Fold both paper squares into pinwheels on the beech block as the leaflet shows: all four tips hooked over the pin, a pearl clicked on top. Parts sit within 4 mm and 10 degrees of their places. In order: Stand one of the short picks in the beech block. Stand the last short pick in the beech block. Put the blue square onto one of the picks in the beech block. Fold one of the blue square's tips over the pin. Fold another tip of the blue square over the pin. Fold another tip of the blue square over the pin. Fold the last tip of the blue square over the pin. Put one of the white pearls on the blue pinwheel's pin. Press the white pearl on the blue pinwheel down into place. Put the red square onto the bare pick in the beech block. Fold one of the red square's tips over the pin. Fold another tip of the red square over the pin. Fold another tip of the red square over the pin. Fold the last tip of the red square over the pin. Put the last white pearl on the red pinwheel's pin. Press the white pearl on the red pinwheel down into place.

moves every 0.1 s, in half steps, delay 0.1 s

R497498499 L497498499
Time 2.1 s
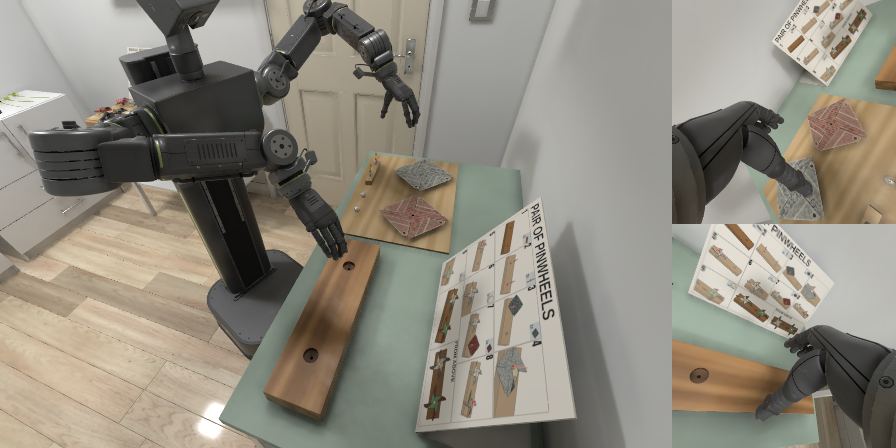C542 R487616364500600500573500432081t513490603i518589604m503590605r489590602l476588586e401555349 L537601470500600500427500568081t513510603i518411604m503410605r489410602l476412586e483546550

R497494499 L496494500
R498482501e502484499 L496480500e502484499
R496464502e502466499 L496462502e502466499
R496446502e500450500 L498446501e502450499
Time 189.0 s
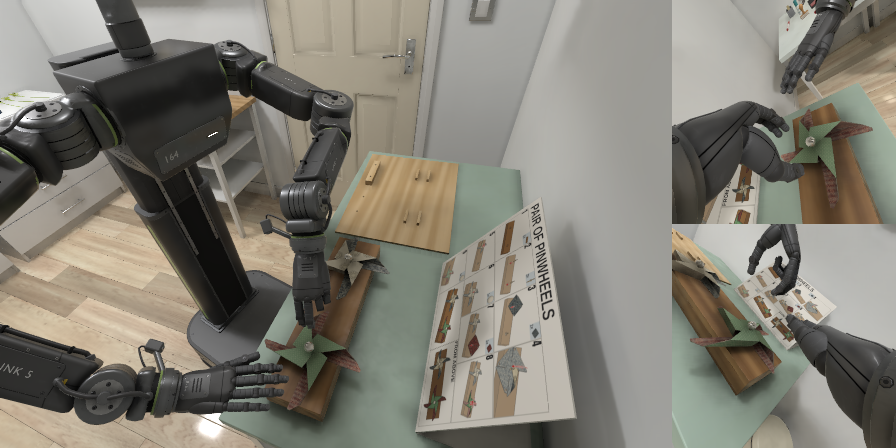C542 R455644305538592512592461510025t546587562i522620582m503629586r485621582l466603572e358569304 L480627337501600499498501600049t512491604i520430605m505429605r492466556l482468550e494578434

R578510583500500492500 L525478615
R578510585500500492500 L525478613
R578512583500500492500 L523478614
R579514581500502492500 L523478616
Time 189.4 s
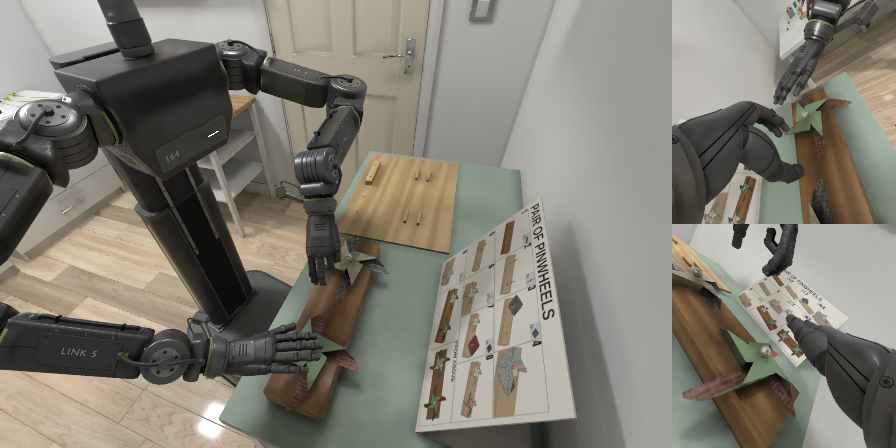C542 R469647319542590512590457510025t546587562i522620582m503629586r485621582l466603572e366581306 L484623357501600499498501600050t512492604i520430605m505429605r492466556l482468550e501576454

R584524567500502492500 L526478617
R589538550 L525478615
R574548531 L525480615e502472610
R544550515 L525480613e494472612
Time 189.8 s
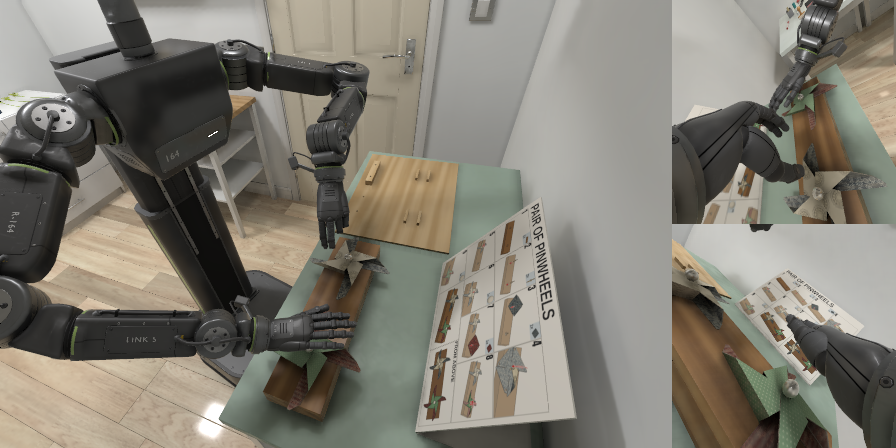C542 R484653329545588513588454509025t546587562i522620582m503629586r485621582l466603572e378594311 L489619377501600499498501600050t513492604i520430605m505429605r492466556l482468550e503573475

R515542505 L519482594
R500534500 L508488556
R498526498
R500524498
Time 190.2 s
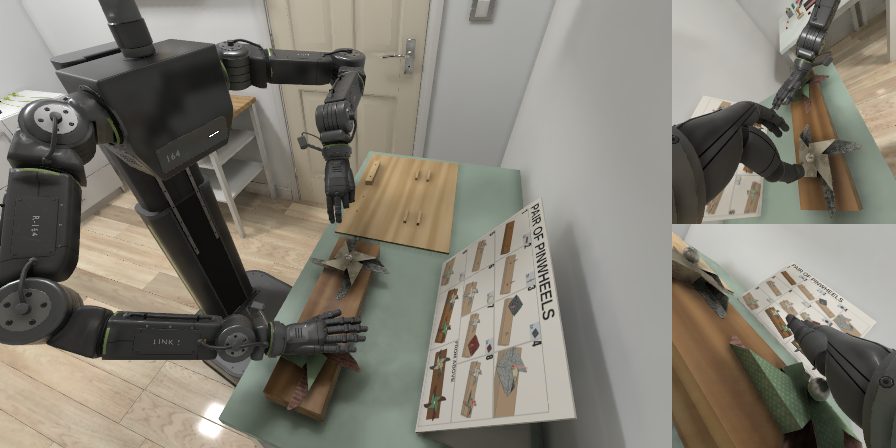C542 R486659330545588512588454509025t546587562i522620582m503629586r485621582l466603572e380598314 L491617389500600499498501600050t513492604i520430605m505429605r492466556l482468550e502570486

R500520500 L500500500
R498514500
R498510502
R498508500
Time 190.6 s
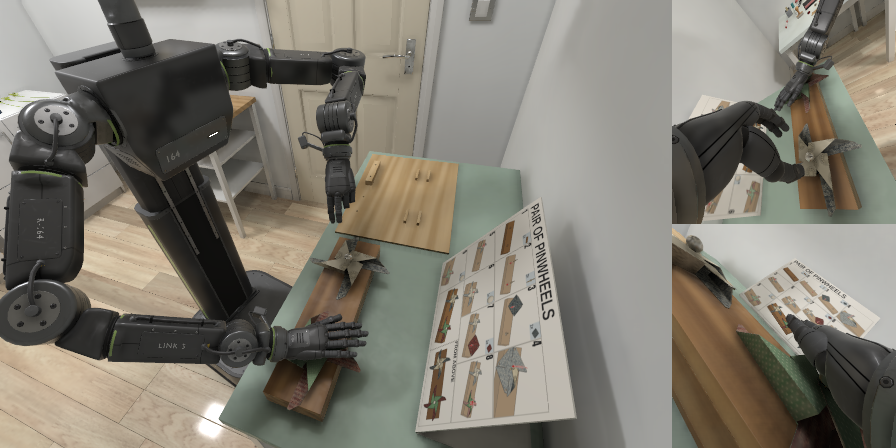C542 R487663329545588512588454509025t546587562i522620582m503629586r485621582l466603572e381600316 L492617389500600500498500600050t513492604i520430605m505429605r492466556l482468550e502570487

R498510500
R498510500
R498512500
R498516498
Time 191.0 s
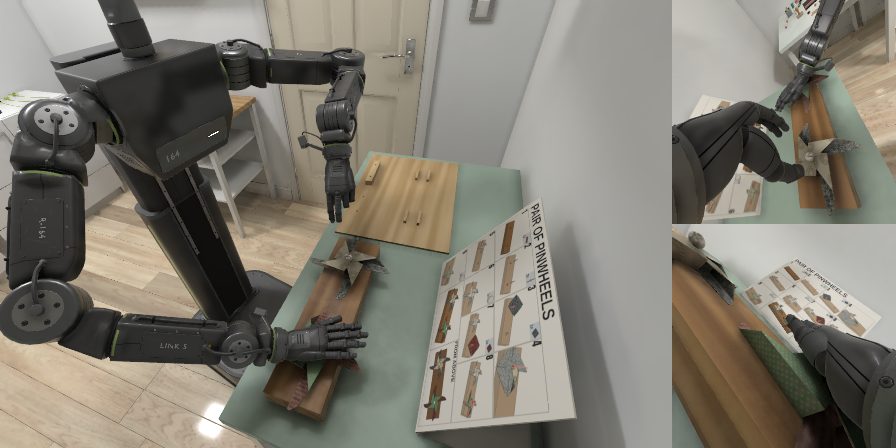C542 R487664330545588512588454509025t546587562i522620582m503629586r485621582l466603572e382601316 L491617389500600500498500600050t513492604i520430605m505429605r492466556l482468550e502570487

R498520498
R496524499
R496528499
R498530498
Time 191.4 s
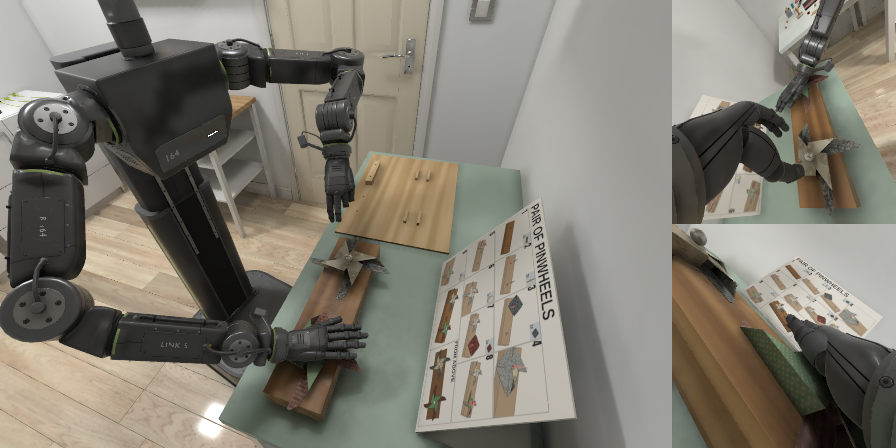C542 R486665329544589511589455509025t546587562i522620582m503629586r485621582l466603572e382601316 L491617390500600500498500600050t513492604i520430605m505429605r492466556l482468550e502570487

R500530498
hold
hold
hold
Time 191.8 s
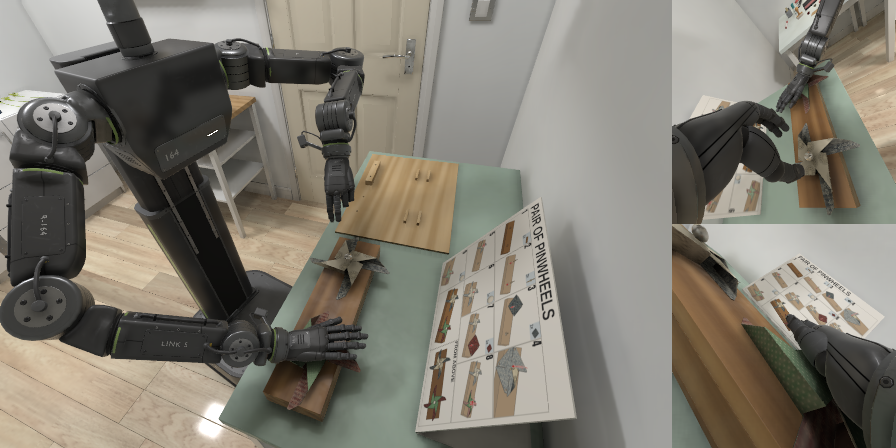C542 R486665329543590510589456510025t546587562i522620582m503629586r485621582l466603572e383600316 L491617390500600500498500600050t513492604i520430605m505429605r492466556l482468550e502570486

R498528498507500494500
hold
L503500493
L504502491
R500528500 L502502491
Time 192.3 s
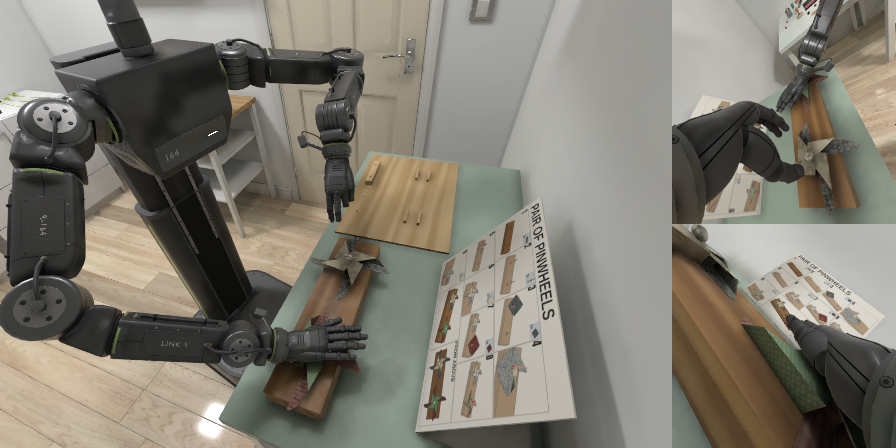C542 R486665329543590510589456510025t546587562i522620582m503629586r485621582l466603572e383600316 L491617390500600500498500600050t513492604i520430605m505429605r492466556l482468550e502570486

hold
hold
L501500496
hold
R498524500
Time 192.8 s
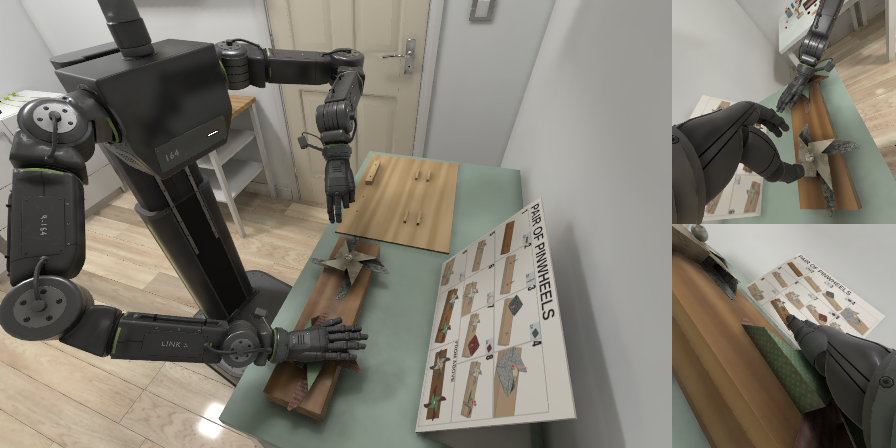C542 R486665329543590510589456510025t546587562i522620582m503629586r485621582l466603572e383600316 L492617389500600500498500600050t513492604i520430605m505429605r492466556l482468550e502570486

R498514502
R500504502
R500492502
R500478502
R499464504
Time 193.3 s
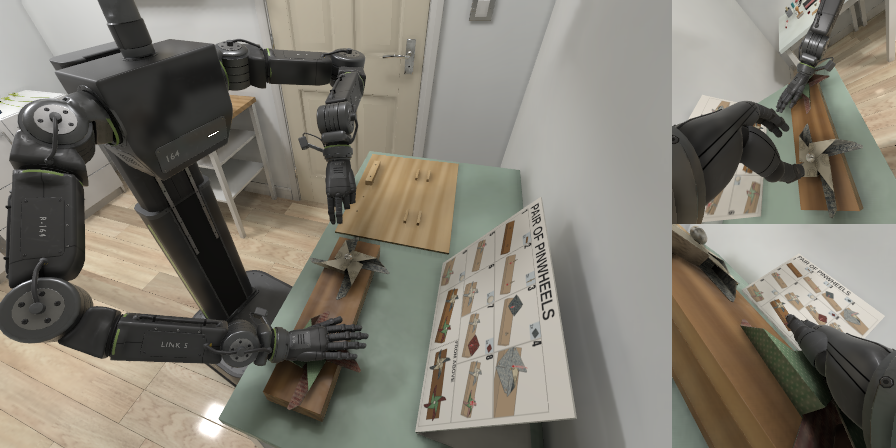C542 R486665329543590511589456509025t546587562i522620582m503629586r485621582l466603572e382600316 L492618388500600500498500600050t513492604i520430605m505429605r492466556l482468550e502570486

R494448501502500500500
R481428496497498513500
R465414489493498526500
R455406483489498535500
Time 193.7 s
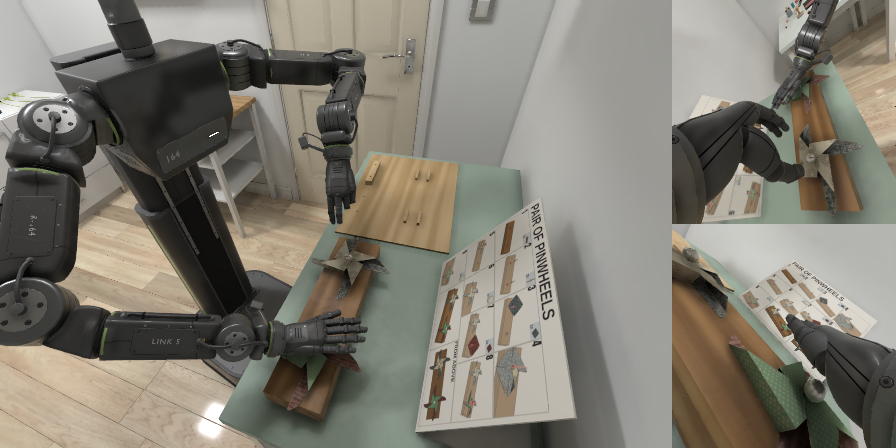C542 R486656329542590512590457509025t546587562i522620582m503629586r485621582l466603572e380594312 L492617388500600500498500600050t513492604i520430605m505429605r492466556l482468550e502570486

R449406481490500539500
R448404479490500539500e517330474
R446404479488500539500e504352489 Le500502498
R448402479489500541500e487388497
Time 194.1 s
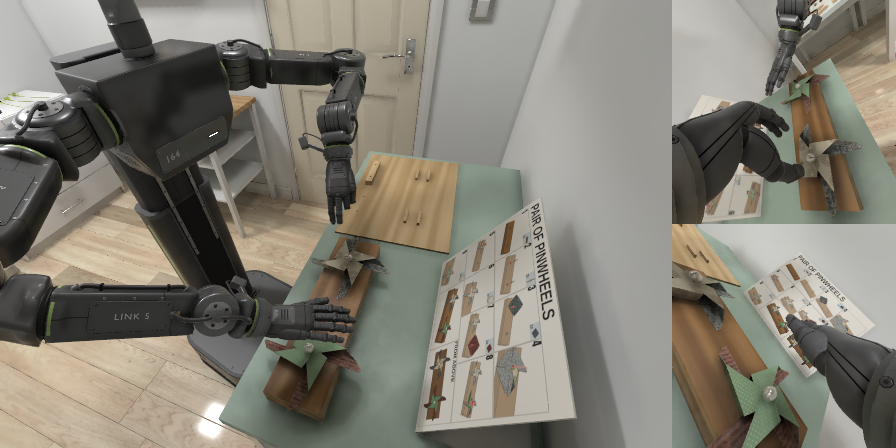C542 R476638325520598505597480512025t546587562i522620582m503629586r485621582l466603572e382560303 L492617388500600500498500600050t513492604i520430605m505429605r492466556l482468550e502570486

R453412484490498537500e482434500
R468442495495498526500
R484474500
hold
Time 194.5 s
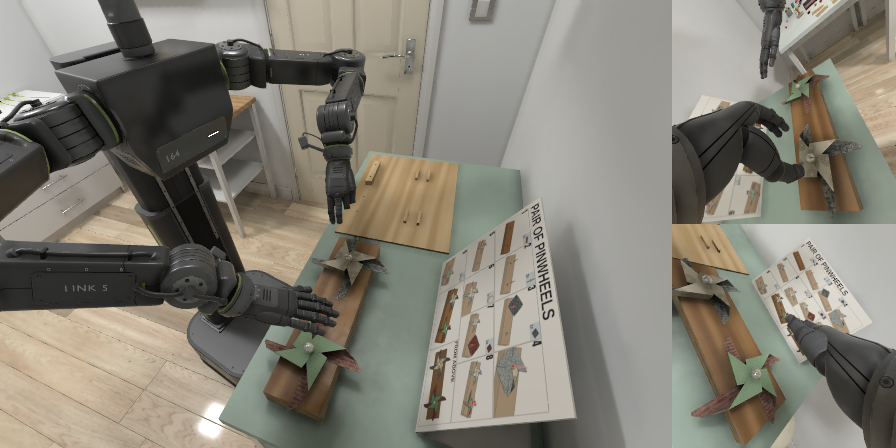C542 R469624323501600500599499513025t546587562i522620582m503629586r485621582l466603572e378551303 L492617388500600500498500600050t513492604i520430605m505429605r492466556l482468550e502570486

hold
hold
hold
hold
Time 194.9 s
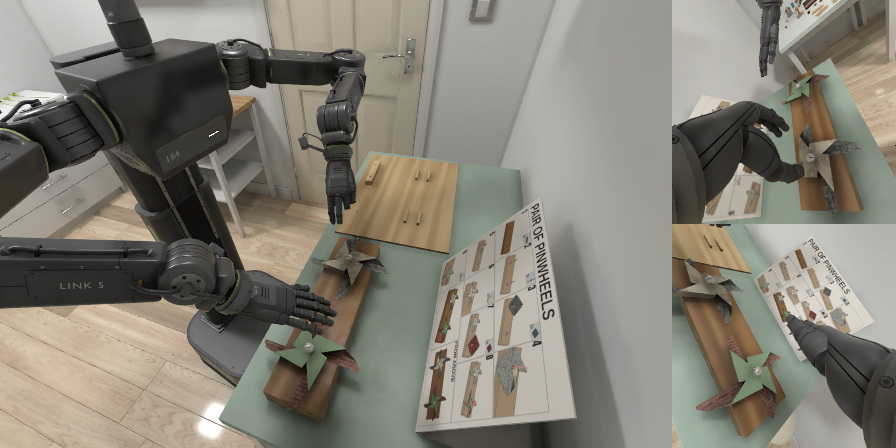C542 R468624322500600500599500513025t546587562i522620582m503629586r485621582l466603572e378551303 L492617388500600500498500600050t513492604i520430605m505429605r492466556l482468550e502570486

hold
hold
R498500500
hold
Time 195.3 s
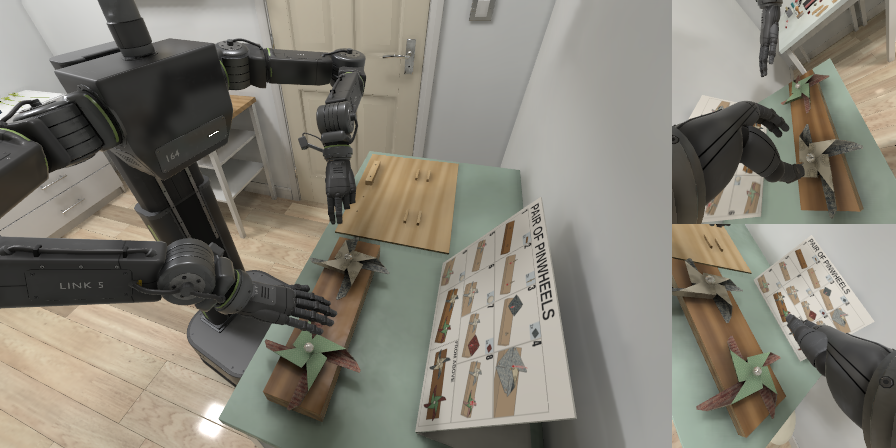C542 R468624322500600500599500513025t546587562i522620582m503629586r485621582l466603572e378551303 L492617388500600500498500600050t513492604i520430605m505429605r492466556l482468550e502570486

hold
hold
hold
hold
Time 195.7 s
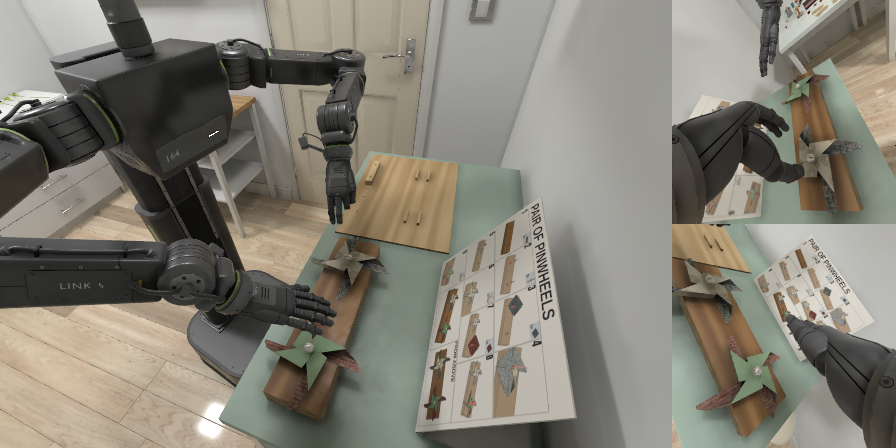C542 R468624322499600500599500513025t546587562i522620582m503629586r485621582l466603572e378551303 L492617388500600500498500600050t513492604i520430605m505429605r492466556l482468550e502570486

done
